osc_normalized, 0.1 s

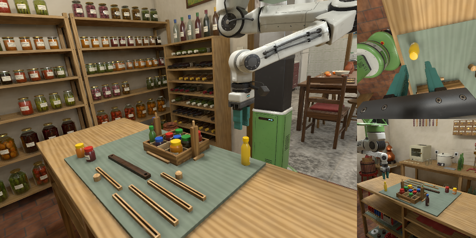R 507 137 175, 0 0 -100, 100 -1 0, 37. Base. Camera 1138 504 430, -63 -72 -29, -73 68 -9

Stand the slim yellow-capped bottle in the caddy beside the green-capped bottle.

[-0.006, 0.016, -0.041, 0.000, 0.000, 0.000, 0.21, 0.000, 0.000, 0.000]
